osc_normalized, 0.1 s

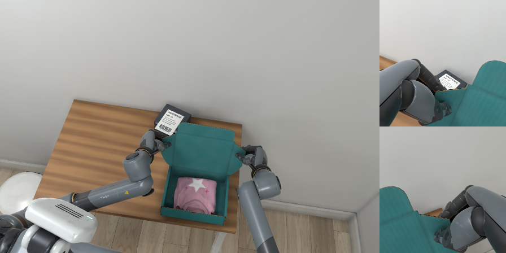R 644 -330 195, 35 67 -65, 89 -46 1, 0, tips 17 38 123, 24 53 124, 6 53 125, -13 52 122. L 614 -65 195, 51 -56 -65, -74 -67 0, 0, tips 16 -39 123, 24 -53 125, 6 -54 125, -13 -55 122. Base. Camera -112 -246 1323, 58 9 -81, 25 -97 8

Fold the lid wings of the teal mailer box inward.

[-0.013, 0.007, 0.002, -0.003, 0.004, -0.113, 1.00, 0.000, 0.000, 0.000, 0.000, 0.000, 0.000, 0.000, 0.000, 0.000, 0.000, 0.000, 0.000, -0.007, -0.008, 0.000, -0.006, 0.001, 0.113, 1.00, 0.000, 0.000, 0.000, 0.000, 0.000, 0.000, 0.000, 0.000, 0.000, 0.000, 0.000, 0.000, 0.000, 0.000, 0.000]
